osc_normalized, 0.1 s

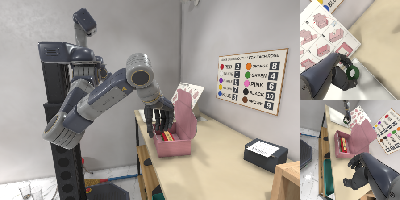R 334 -470 201, 0 0 -100, 64 77 0, 42, tips 15 18 124, 21 75 126, 4 75 126, -12 76 121, -27 77 109. L 594 179 53, 0 0 -100, -97 26 0, 45, tips 15 -15 124, 24 -75 125, 6 -75 125, -10 -41 60, -21 -40 54. Base. Camera 220 -948 414, 20 96 -21, 98 -21 -2

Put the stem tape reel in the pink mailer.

[0.000, 0.000, 0.000, 0.000, 0.000, 0.000, 0.14, 0.000, 0.000, 0.000, 0.000, 0.000, 0.000, 0.000, 0.000, 0.000, 0.000, 0.000, 0.000, 0.000, 0.000, 0.000, -0.048, -0.076, 0.094, 0.000, 0.000, 0.000, 0.38, 0.000, 0.000, 0.000, 0.000, 0.000, 0.000, 0.000, 0.000, 0.000, 0.000, 0.000, 0.000, 0.000, 0.000, 0.000, 0.000, 0.000, 0.000]
